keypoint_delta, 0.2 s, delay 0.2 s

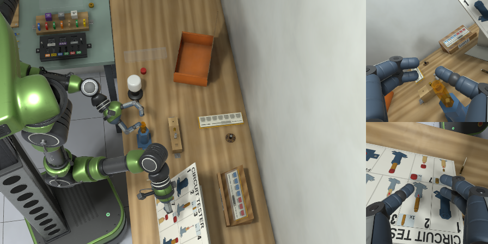R -10 1607 507, 0 100 0, -41 0 91, 42, tips 0 -30 145, 12 29 147, -12 29 146. L -94 1654 842, 97 8 -22, -22 55 -80, 23, tips 0 21 129, 12 -19 130, -12 -20 131. Camera 2705, 3 89 45, 100 -4 0

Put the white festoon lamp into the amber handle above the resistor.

R500500500499500504502500496t500500500i500501500m500500500 L500498500498505492502495507t500508507i500492508m500492506
